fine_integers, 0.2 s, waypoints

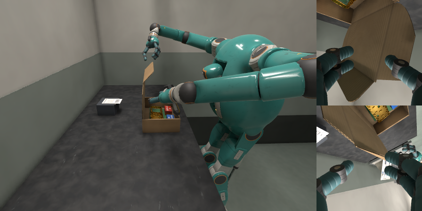R 492 -179 337, 16 70 -70, -84 46 28, 45, tips 0 -32 146, 12 30 146, -12 30 146. L 461 191 216, 43 -82 -39, 85 51 -14, 46, tips 0 32 146, 12 -31 147, -12 -31 147. Base. Camera 486 882 495, -4 -91 -42, -100 4 1
49184,-17922,33744,-11519,22262,8146,4537,0,-3206,14597,1151,3048,14634,-1152,3033,14639,46093,19131,21637,9286,18452,-7966,4593,0,3223,14588,1152,-3066,14712,-1152,-3094,14680,0,0,0

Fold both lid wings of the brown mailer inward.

51696,-20757,29558,-13222,22589,8256,4500,0,-3146,14537,1151,3079,14640,-1152,3065,14645,49982,24269,22380,12368,21710,-8496,4572,0,3252,14592,1152,-3059,14717,-1152,-3041,14608,4,4,1
